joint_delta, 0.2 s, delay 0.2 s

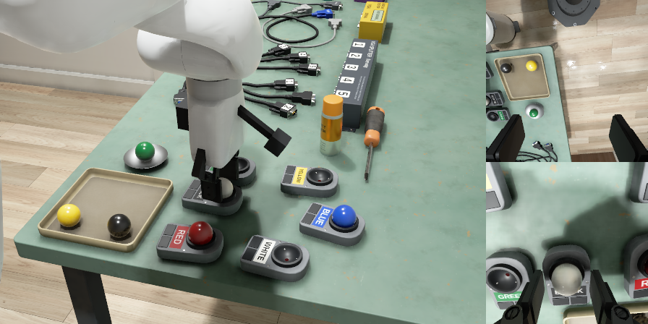R joints -53 13 51 127 -14 46 97, 523 -354 852, 0 0 -100, -100 0 0, 52. L joints 40 5 10 92 -1 83 -130, 388 -54 1082, 0 0 -100, 0 100 0, 89. Camera -105 -678 1364, 75 34 -57, 40 -92 -3

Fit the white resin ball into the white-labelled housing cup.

R500500498502499496500500
